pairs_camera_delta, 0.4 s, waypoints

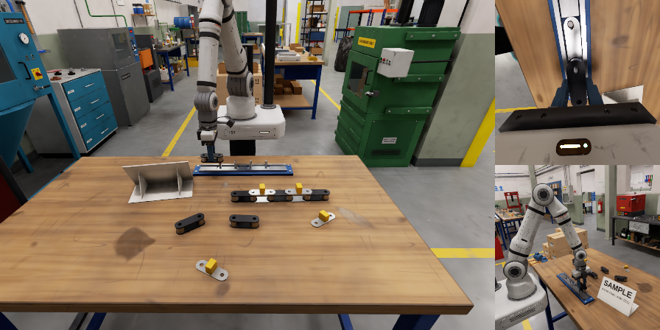R -144 -37 994, 2 86 52, -2 52 -86, 30. Base. Camera 551, -1 -86 -51

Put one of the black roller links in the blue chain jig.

position x=+0 y=+24 z=+15 grip=-30
